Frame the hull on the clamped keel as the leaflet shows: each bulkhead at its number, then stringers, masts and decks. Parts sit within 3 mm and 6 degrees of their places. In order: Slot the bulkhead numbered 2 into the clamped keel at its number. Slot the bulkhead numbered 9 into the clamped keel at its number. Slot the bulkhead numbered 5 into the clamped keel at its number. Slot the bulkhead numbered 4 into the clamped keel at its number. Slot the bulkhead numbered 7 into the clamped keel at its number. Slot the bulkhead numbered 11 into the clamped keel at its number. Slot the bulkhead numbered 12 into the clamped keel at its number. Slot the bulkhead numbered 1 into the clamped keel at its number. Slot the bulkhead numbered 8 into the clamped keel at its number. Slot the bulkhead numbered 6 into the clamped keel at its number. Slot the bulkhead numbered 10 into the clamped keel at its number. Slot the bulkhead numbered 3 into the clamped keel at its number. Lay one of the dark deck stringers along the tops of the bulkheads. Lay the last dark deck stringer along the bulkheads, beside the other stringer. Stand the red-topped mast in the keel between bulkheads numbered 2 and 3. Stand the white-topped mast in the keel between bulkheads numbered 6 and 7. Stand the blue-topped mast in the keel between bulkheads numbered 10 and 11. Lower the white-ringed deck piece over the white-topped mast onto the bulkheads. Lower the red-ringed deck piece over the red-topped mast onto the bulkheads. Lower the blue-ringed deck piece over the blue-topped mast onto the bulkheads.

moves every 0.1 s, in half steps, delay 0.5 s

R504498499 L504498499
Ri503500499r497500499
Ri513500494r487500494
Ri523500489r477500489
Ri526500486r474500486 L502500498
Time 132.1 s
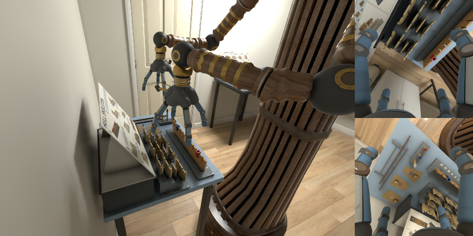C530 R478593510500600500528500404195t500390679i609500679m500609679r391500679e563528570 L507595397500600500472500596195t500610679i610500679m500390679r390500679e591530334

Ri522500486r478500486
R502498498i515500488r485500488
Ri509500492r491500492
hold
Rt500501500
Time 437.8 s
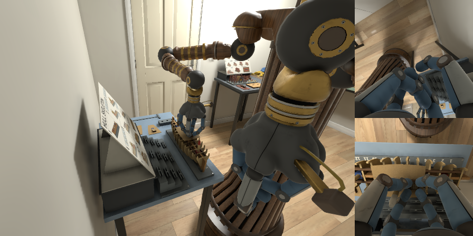C530 R523628432500600500466500406018t500482676i520499677m499519677r479499677e486548529 L542574300501600500427500431006t500518667i475500613m499493677r515500651e642520277

hold
hold
Rt500506496i486501492m501487492r514501492
Rt500500499i494501496m501495497r506501496 Lt500500501
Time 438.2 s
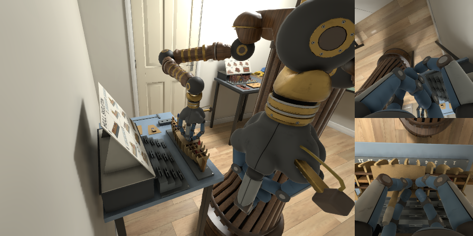C530 R523633432500600500466500406018t500482676i520499677m499519677r479499677e487551529 L542574300501600500427500431004t500516665i475500613m499493677r515500651e642520277

Rt500493502i505501500m501505501r496501500
Rt500490503i509501502m501510502r492501502
Rt500490503i510501503m501511503r491501503 Lt500501501
R502500502i507500502m500507502r494500502 Lt500501502
Ri503500501
Rt500501500 Lt500501502
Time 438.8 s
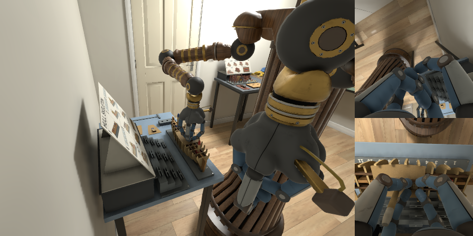C530 R523633432500600500466500406019t500480676i520499677m500519676r479499677e487551529 L542574300501600500427500431004t500516665i475500613m499493677r515500651e642520277

R500488502t500501500 Lt500501502
R501468504i499500500 Lt500501502
R501450504 Lt500501502
R500438502e493462497 Lt500500501
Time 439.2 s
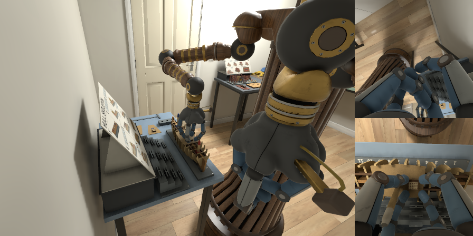C530 R523633432499600500466500406039t500471679i529500679m500529679r471500679e487551529 L542574300501600500427500431005t500517667i475500613m499493677r515500651e642520277

R502430502e493456495 Lt500499498
R502422502e493454497 Lt500500499
R488424510e498454514 Lt500501499
R458438529 Lt500500498
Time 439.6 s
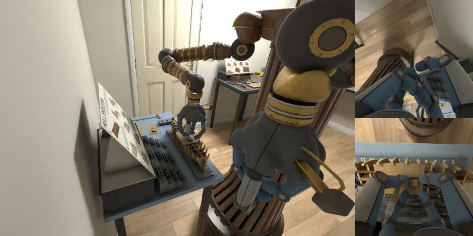C530 R523627433499600500466499406038t500471679i529500679m500529679r471500679e486547530 L542574300501600500427500431006t500518670i475500613m499493677r515500651e642520277

R431460550502502498500
R415482561 Lt500498498
R409496564 Lt500498498
R409500562e533490575
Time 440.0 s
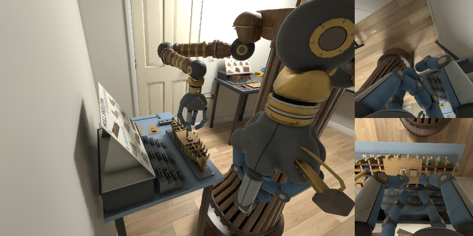C530 R522611433499600500466499406038t500472679i528500679m500529679r471500679e485537530 L542574300501600500427501431006t500518669i475500613m499493677r515500651e642520277

R409500562e533488565
R409498562e532494557
R411498562e528494546
R411502562500502502500e525496538
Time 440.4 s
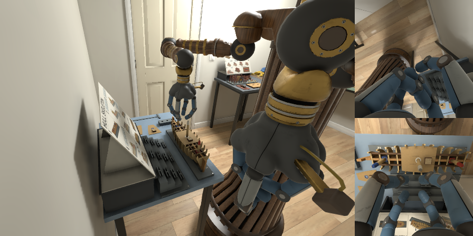C530 R505606445501600500465500406038t500472679i528500679m500529679r471500679e492534548 L542574300501600500427500431005t500517666i475500613m499493677r515500651e642520277

R409498562
R411498562
R411498562 Lt500501501
R411500562e511494514
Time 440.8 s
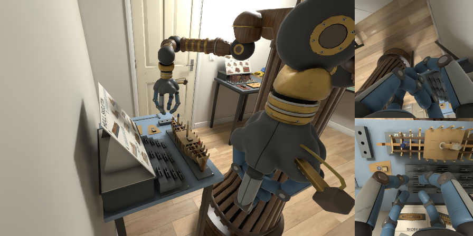C530 R485606458501600500465500406038t500472679i528500679m500529679r471500679e500532562 L542574300501600500427500431004t500516665i475500613m499493677r515500651e642520277

R411500562 Lt500501501
R411498560 Lt500500501
R413508560e497502496 Lt500500502
R418528557 Lt500501502
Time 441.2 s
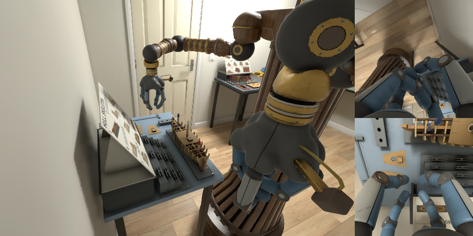C530 R465605472501600500464500407038t500472679i528500679m500529679r471500679e505532569 L542574300501600500427500431004t500516665i475500613m499493677r515500651e642520277

R433552546 Lt500501502
R458580529 Lt500501502
R482600513501502504500e493552485 Lt500501502
R496610503e495554485 Lt500501501
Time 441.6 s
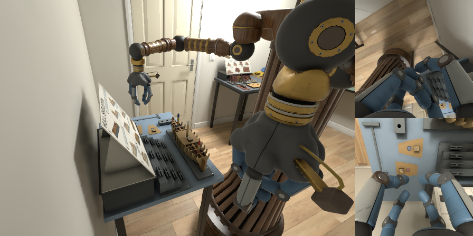C530 R445606485501600500464500407038t500472679i528500679m500529679r471500679e506531570 L542574300501600500427500431005t500517667i475500613m499493677r515500651e642520277

R504608497e500558486 Lt500500498
R506604497e499560482 Lt500501499
R506590497e497550480 Lt500500499
R504566497 Lt500499498
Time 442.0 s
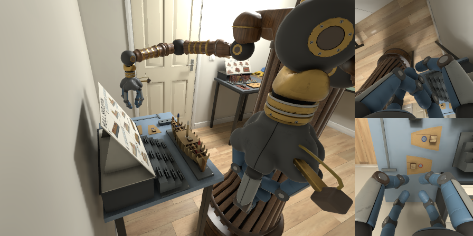C530 R434623493501600500464500407038t500472679i528500679m500529679r471500679e505540569 L542574300501600500427500431006t500518670i475500613m499493677r515500651e642520277

R504540499
R504516499 Lt500499498
Lt500498498
hold
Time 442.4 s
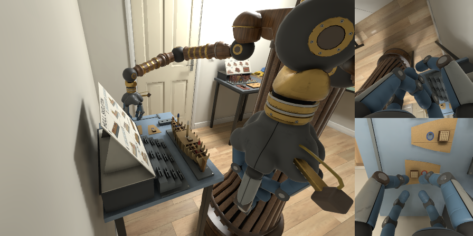C530 R434645493501600500464500407038t500472679i528500679m500529679r471500679e506551566 L542574300501600500427500431007t500519669i475500613m499493677r515500651e642520277

hold
Lt500500499
hold
R502498500
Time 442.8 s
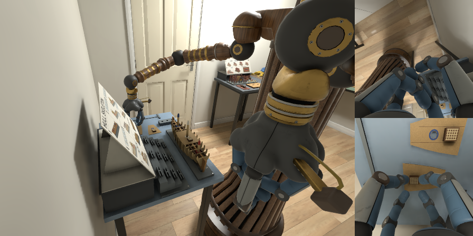C530 R435650493500600500464500407038t500472679i528500679m500529679r471500679e506555565 L542574300501600500427500431005t500517666i475500613m499493677r515500651e642520277

hold
R502498500 Lt500500501
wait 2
R502514502 Lt500501501
R502530502500502498500 Lt500501502
R502530502
R502518500 Lt500501502
hold
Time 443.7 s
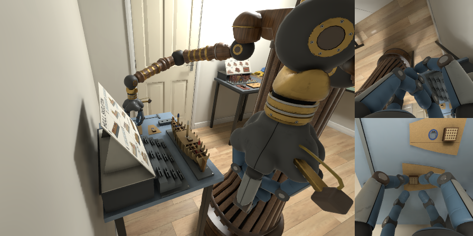C530 R435650492500600500463500407038t500472679i528500679m500529679r471500679e506555565 L542574300501600500427500431004t500516666i475500613m499493677r515500651e642520277

R504500499 Lt500501502
Lt500500501
Lt500499498
Rt500503500i497500500m500497500r503500500 Lt500500498
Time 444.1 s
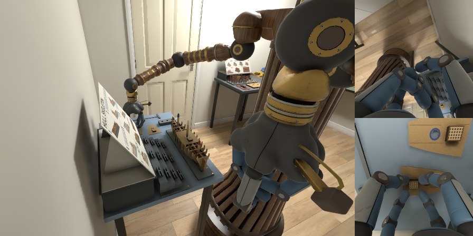C530 R435656493501600500463500407038t500472679i528500679m500529679r471500679e506558564 L542574300501600500427500431005t500517668i475500613m499493677r515500651e642520277

Rt500505500i494500500m500495500r505500500
Rt500505500m500495500r505500500 Lt500499498
Rt500505500i494500500m500494500r506500500
Rt500501500i499500500m500494500r501500500 Lt500498498
Rt500503498i494500497m500495497r505500497
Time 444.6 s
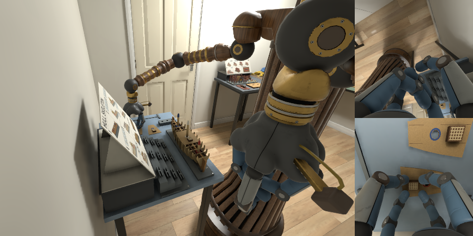C530 R435656492501600500463500407037t500472679i528500679m500529679r471500679e506558564 L542574300501600500427500431005t500517668i475500613m499493677r515500651e642520277

Rt500505497i491500495m500492495r509500495
Rt500506498i491500496r509500496
Rt500505498i493500497m500494497r507500497
Ri493500497m500494498r507500497
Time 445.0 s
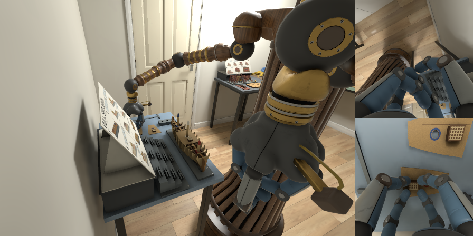C530 R435656492501600500463500407028t500477679i524500680m500524680r475500680e506558564 L542574300501600500427500431004t500516666i475500613m499493677r515500651e642520277

Rt500503498i492500496m500493497r508500496
Rt500504498i490500495m500492496r510500495
Ri489500495m500491496r511500495 Lt500501501
Rt500506497i488500494m500490495r512500494
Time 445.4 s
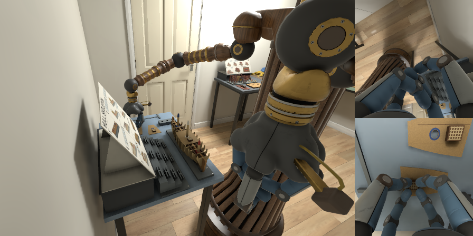C530 R435656492501600500463500407017t500482677i519500678m500519677r479500677e506558564 L542574300501600500427500431003t500515665i475500613m499493677r515500651e642520277

Ri487500493m500489494r513500494 Lt500501501
Rt500507496i486500492m500488493r514500492 Lt500501501
Rt500508496i485500492m500487493r515500492 Lt500501501
Rt500509495i484500491m500486492r516500491 Lt500501502
R503500504i483500490m500485491r517500491
R502482502 Lt500501502
R506460499e492476501 Lt500501502
R522438486e493464505 Lt500501502
R540426471 Lt500500501
R554424460 Lt500499498
R562426457 Lt500500499
R563426455e489466496 Lt500501499
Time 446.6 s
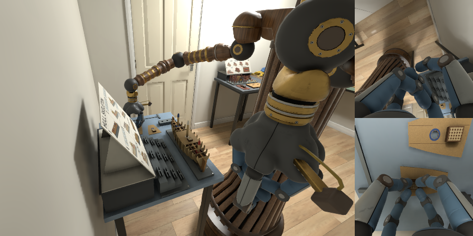C530 R435654492501600500463500407017t500482677i519499678m500519677r479499678e506556565 L542574300501600500427500431006t500518669i475500613m499493677r515500651e642520277

R561426453e486462492 Lt500500498
R563426451e486466490
R565426452e486468488 Lt500498498
R565428452e483468483 Lt500498497
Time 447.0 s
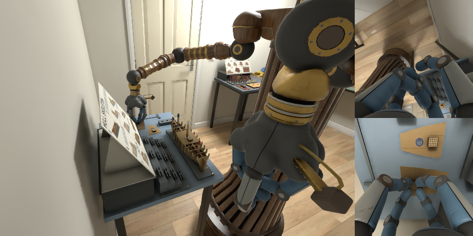C530 R444638485500600500463500407017t500482677i519499678m500519677r479499678e507549568 L542574300501600500427500431006t500518669i475500613m499493677r515500651e642520277

R565430452 Lt500498498
R570438447
R575448442
R579466440e470482454
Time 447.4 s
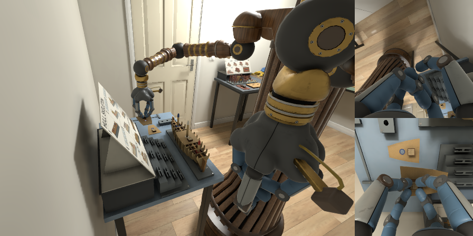C530 R457622475500600500463500407017t500482677i519499678m500519677r479499678e505540568 L542574300501600500427501431006t500518667i475500613m499493677r515500651e642520277

R583480437
R587490437500500498500
R587494437 Lt500501501
R587498437
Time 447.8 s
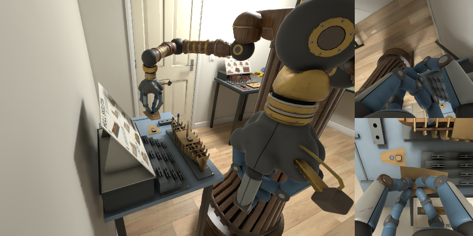C530 R472608464500600500463500407017t500482677i519499678m500519677r479499678e501535563 L542574300501600500427500431004t500516665i475500613m499493677r515500651e642520277

R587500437e466504423
R587500437e467502416 Lt500500501
R585500437e469508414 Lt500500501
R587506439e472512407 Lt500501502
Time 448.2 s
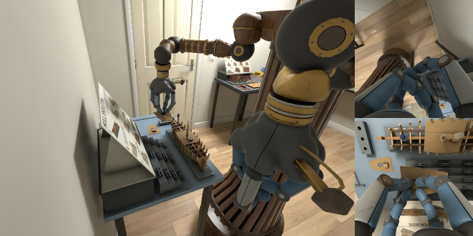C530 R490604450500600500462500407017t500482677i519499678m500519677r479499678e494533552 L542574300501600500427500431004t500516665i475500613m499493677r515500651e642521277

R583512439
R576528446 Lt500501502
R565542454500502498500 Lt500501502
R542542473 Lt500501502
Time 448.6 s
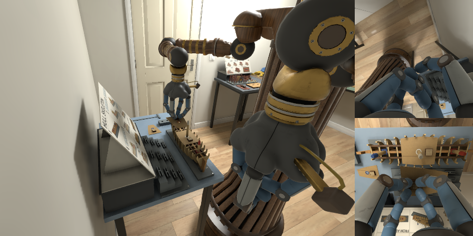C530 R508604435500600501462501407017t500482677i519499678m500519677r479499678e486534534 L542574300501600500427501431004t500517666i475500613m499493677r515500651e642520277

R517536491498500500500
R504522501 Lt500499498
Lt500500499
Lt500500499
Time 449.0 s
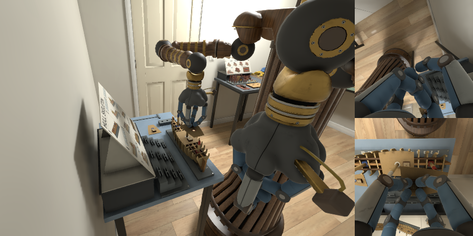C530 R525609422500600501462501407017t500482677i519499678m500519677r479499678e482539514 L542574300501600500427501431005t500518669i475500613m499493677r515500651e642520277

Lt500500498
hold
R502504502 Lt500499498
R500508502498500500500 Lt500498498
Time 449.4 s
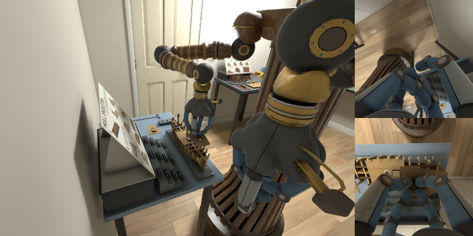C530 R529616419500600501462501408017t500482677i519499678m500519677r479499678e482543512 L542574300501600500427500431006t500518669i475500613m499493677r515500651e642520277

R500510502e500500502
R501510504
R501510504
R502508502
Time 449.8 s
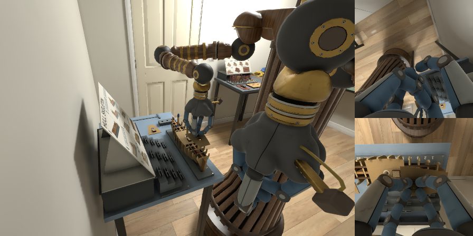C530 R529615419500600500462500408017t500482677i519499678m500519677r479499678e482543512 L542574300501600500427500431005t500518667i475500613m499493677r515500651e642520277

hold
hold
R501498504 Lt500501501
hold
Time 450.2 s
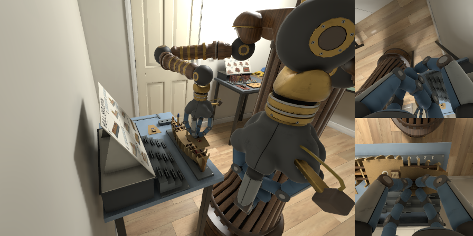C530 R529618419500600500462500408017t500482677i519499678m500519677r479499678e483544512 L542574300501600500427500431004t500516665i475500613m499493677r515500651e642520277

hold
Lt500501501
hold
R501498504 Lt500501502
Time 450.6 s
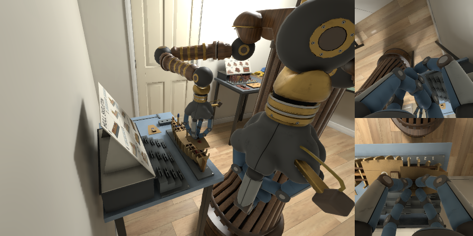C530 R529619419500600500462500408017t500482677i519499678m500519677r479499678e483544512 L542574300501600500427500431004t500516665i475500613m499493677r515500651e642520277

hold
Lt500501502
Lt500501502
R500502502 Lt500501502
R500516502500502500500 Lt500500501
R502532502 Lt500499498
R502542502 Lt500500499
R502544502 Lt500500499
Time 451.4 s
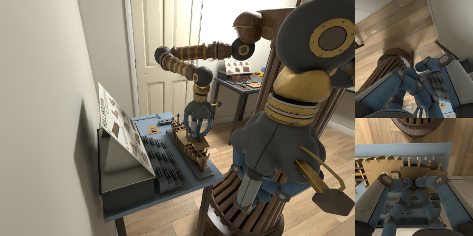C530 R529619419500600500462500408017t500482677i519499678m500519677r479499678e483544512 L542574300501600500427500431006t500518669i475500613m499493677r515500651e642520277

R503538504 Lt500500498
R500530502
R500522502 Lt500499498
R502514502 Lt500498498
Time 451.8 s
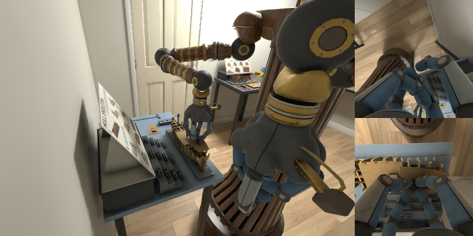C530 R529625419500600500461500408017t500482677i519499678m500519677r479499678e483548512 L542574300501600500427500431006t500518669i475500613m499493677r515500651e642520277

R503506504 Lt500498498
hold
hold
hold
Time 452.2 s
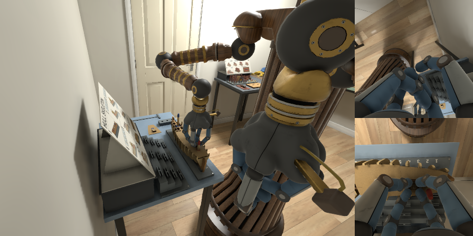C530 R529632419500600500461500408017t500482677i519499678m500518677r479499678e484552512 L542574300501600500427500431006t500518667i475500613m499493677r515500651e642520277

R500498502
hold
Lt500501501
hold
